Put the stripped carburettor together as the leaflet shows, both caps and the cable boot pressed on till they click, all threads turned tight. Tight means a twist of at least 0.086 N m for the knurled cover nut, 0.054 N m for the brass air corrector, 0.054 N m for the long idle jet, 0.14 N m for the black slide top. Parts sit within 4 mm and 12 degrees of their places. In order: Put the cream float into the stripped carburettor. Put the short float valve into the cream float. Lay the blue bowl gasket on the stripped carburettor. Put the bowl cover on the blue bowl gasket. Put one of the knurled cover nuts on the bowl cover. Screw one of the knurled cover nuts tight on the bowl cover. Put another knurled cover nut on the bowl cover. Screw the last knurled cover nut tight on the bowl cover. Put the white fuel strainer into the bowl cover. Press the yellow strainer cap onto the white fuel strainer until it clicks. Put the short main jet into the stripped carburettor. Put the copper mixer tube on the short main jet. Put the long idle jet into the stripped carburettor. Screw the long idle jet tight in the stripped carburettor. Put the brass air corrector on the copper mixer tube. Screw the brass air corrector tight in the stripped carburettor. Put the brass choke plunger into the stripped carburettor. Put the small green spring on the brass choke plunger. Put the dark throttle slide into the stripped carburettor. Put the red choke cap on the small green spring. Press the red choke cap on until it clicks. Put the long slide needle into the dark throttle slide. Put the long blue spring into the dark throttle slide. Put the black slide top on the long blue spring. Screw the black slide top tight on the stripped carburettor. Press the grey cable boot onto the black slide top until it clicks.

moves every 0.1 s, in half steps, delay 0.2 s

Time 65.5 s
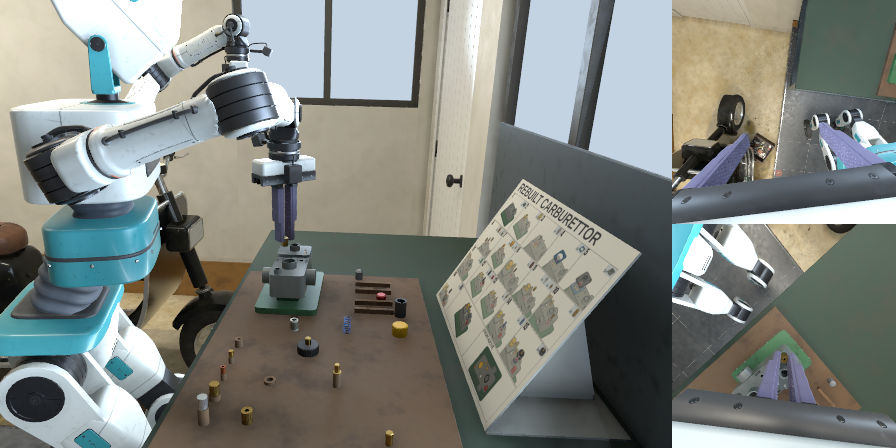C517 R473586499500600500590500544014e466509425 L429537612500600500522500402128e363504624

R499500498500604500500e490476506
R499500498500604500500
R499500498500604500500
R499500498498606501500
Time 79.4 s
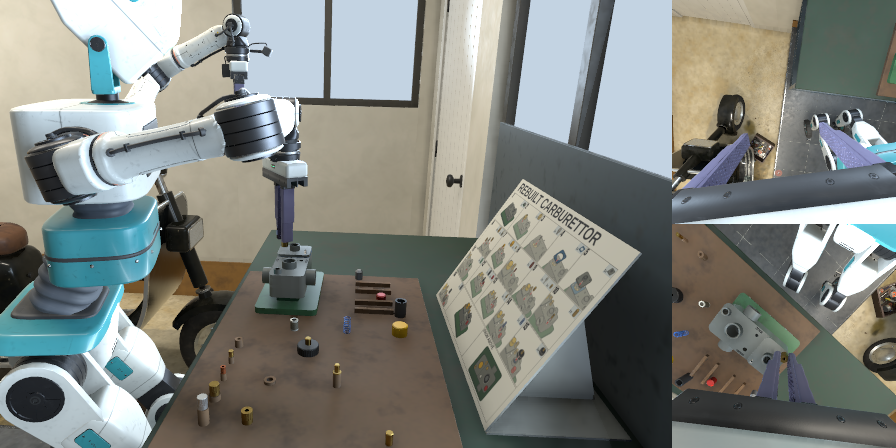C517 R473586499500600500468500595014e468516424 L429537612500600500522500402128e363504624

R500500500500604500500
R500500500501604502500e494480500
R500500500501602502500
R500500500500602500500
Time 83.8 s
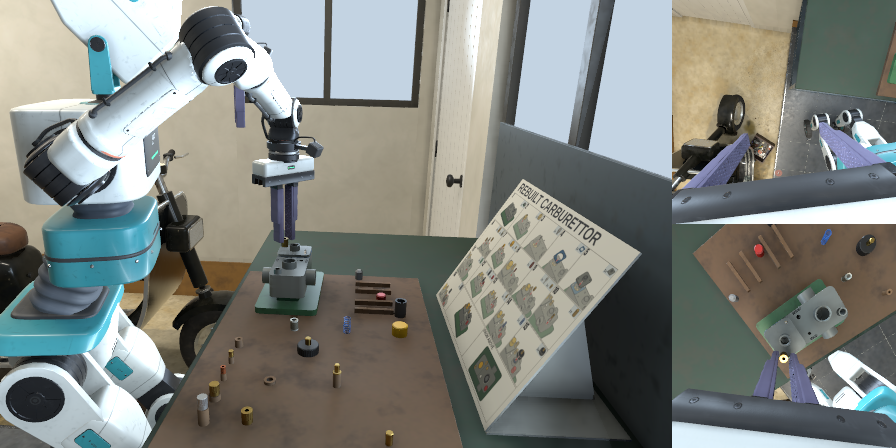C517 R473586499500600500443500418020e459494429 L429537612500600500522500402128e363504624

R500500500499392498500
R500500500499392498500
R500500500500392500500
R500500500501392502500
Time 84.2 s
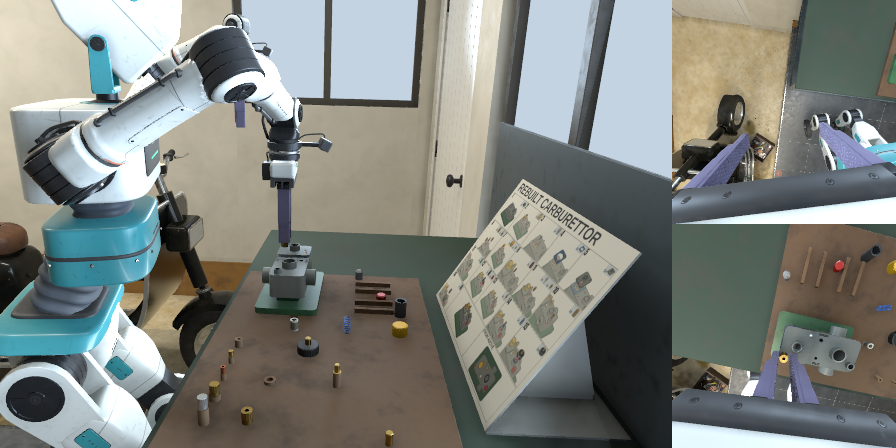C517 R473586499500600500523500403020e462500427 L429537612500600500522500402128e363504624

R500502500500400500500e509520495
R500502500500438500500
hold
R500498500500498500500
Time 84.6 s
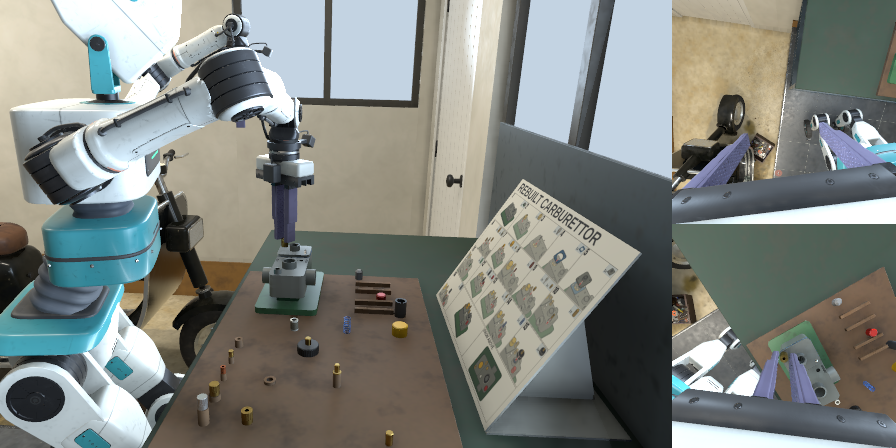C517 R473586499500600500584500446020e464505426 L429537612500600500522500402128e363504624

R500500500500500500480
hold
hold
hold
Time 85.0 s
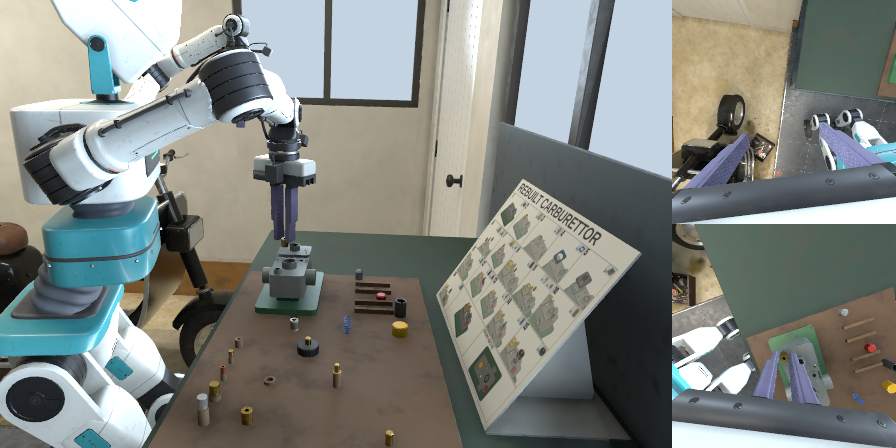C517 R473586499500600500586500449020e464505426 L429537612500600500522500402128e363504624

hold
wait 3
R500500500500546500500
R500500500500594500500
R500500500500608500500
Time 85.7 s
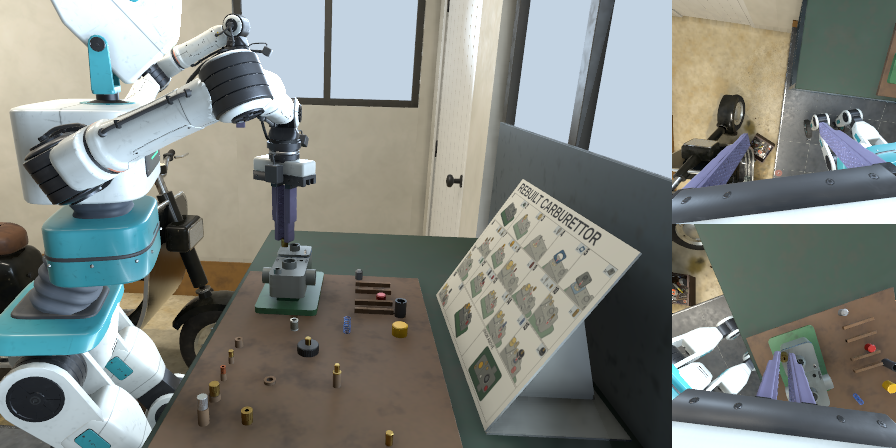C517 R473586499500600500578500437014e464504426 L429537612500600500522500402128e363504624

R500500500500608500500e486470508
R500500500500610500500
R500500500500610500500
R500498500500608500500
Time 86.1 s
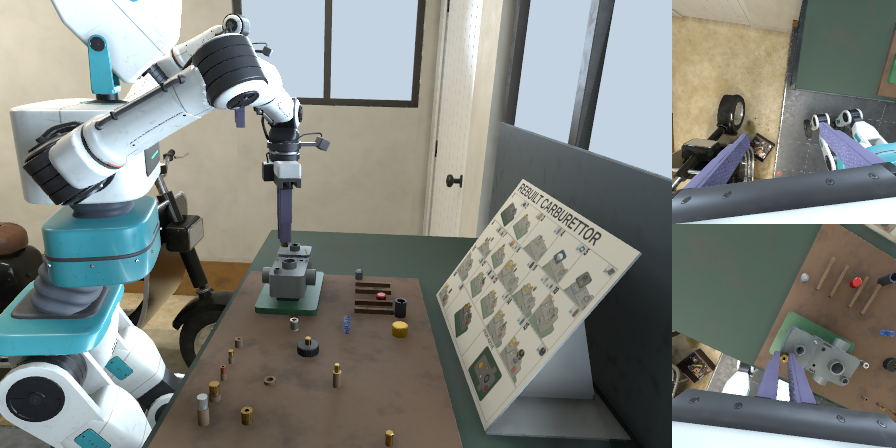C517 R473586499500600500506500400014e461498428 L429537612500600500522500402128e363504624

R502498499500608500500e481468516
R500498500498608501500
R500500500498608501500
R500500500500610500500
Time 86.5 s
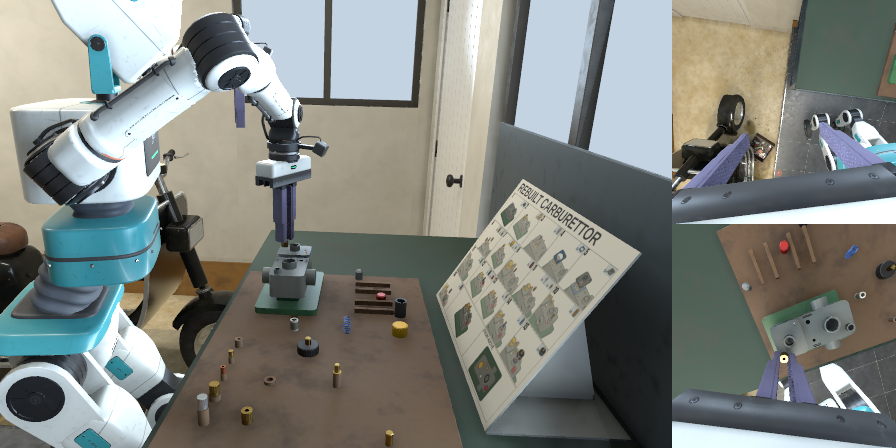C517 R473586499500600500430500428014e457492431 L429537612500600500522500402128e363504624

R500500500500602500500
R500498500500562500500
R500498500500520500500
R500498500500504500500
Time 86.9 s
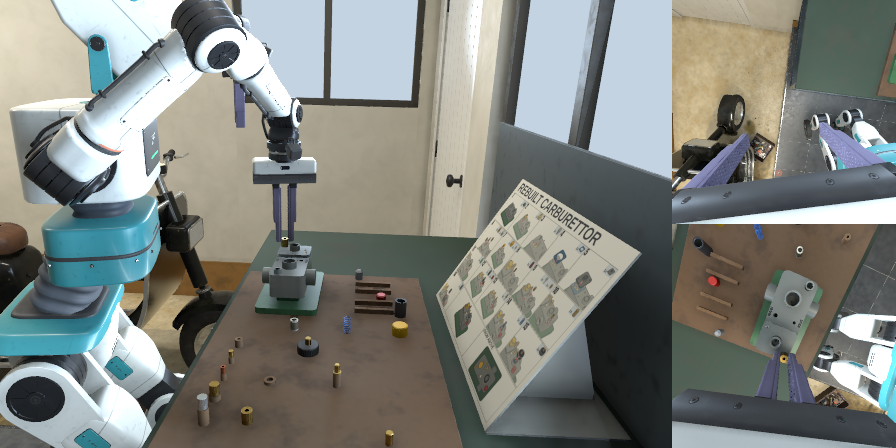C517 R473586499500600500401500489014e453486434 L429537612500600500522500402128e363504624

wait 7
R500498500500500500510
R500498500500500500506
hold
hold
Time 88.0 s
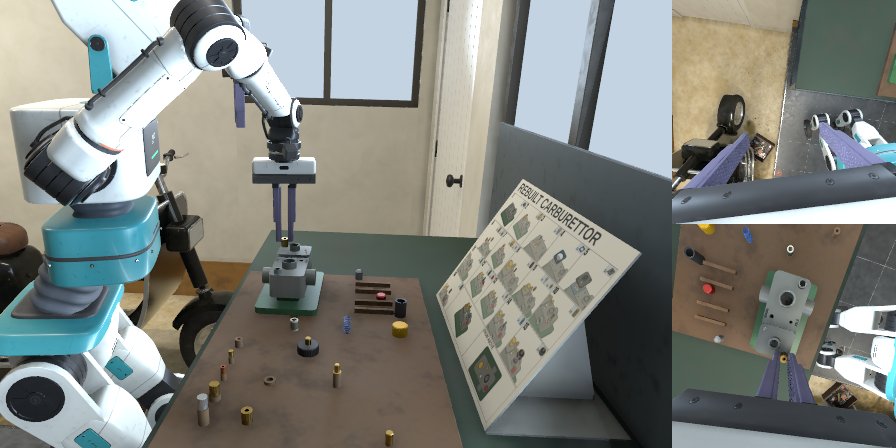C517 R473586499500600500400500491014e453486434 L429537612500600500522500402128e363504624

hold
hold
hold
hold
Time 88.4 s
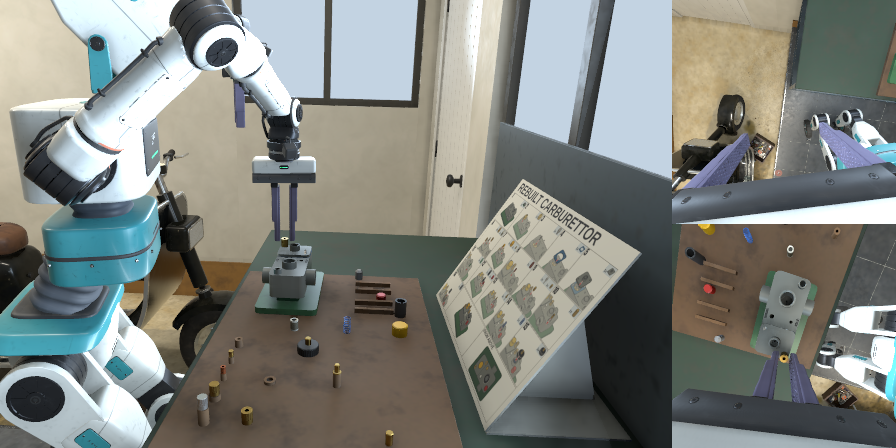C517 R473586499500600500400500491020e453486434 L429537612500600500522500402128e363504624

hold
hold
hold
R500502500
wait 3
R499482487500492500500
R499468470500484500505
R499476442500476500500
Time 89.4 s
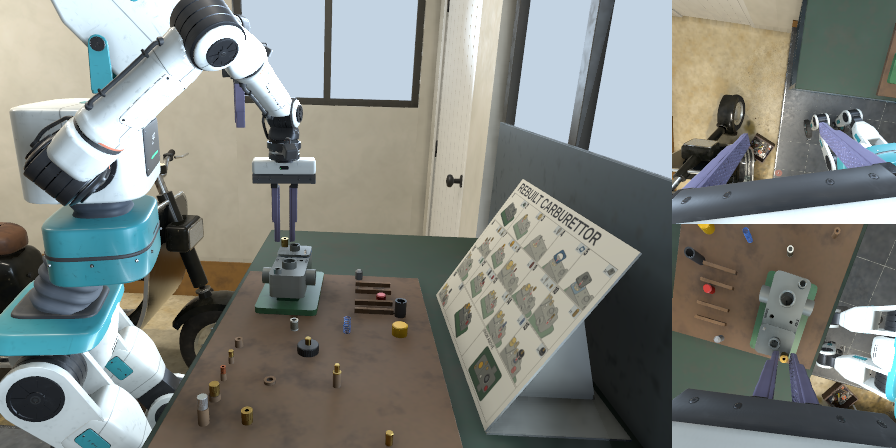C517 R473586499500600500401500490020e453486433 L429537612500600500522500402128e363504624

R499492421500468500500
R500502412500466500500
R499508410498464501500e488528410
R499510410498464501500e496554401
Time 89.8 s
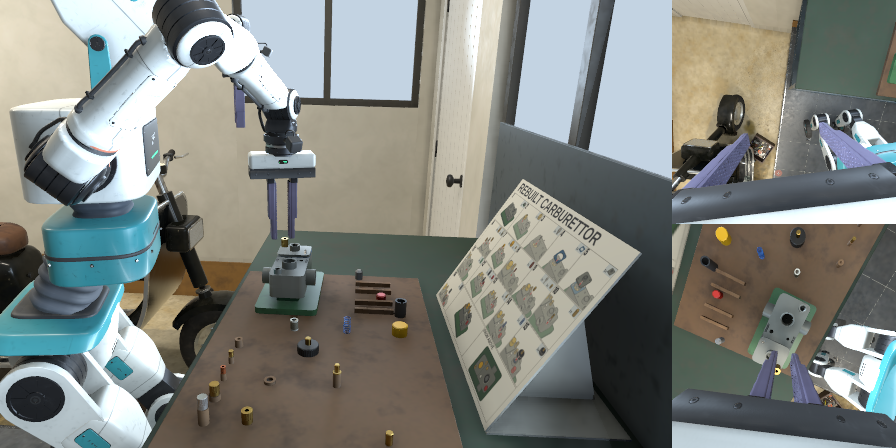C517 R473582485500600501405500469025e450487416 L429537612500600500522500402128e363504624

R500512412498464501500e494568397
R502514411498464501500e486572404
R500514412498464501500e473564414
R500516412497464499500e464564419
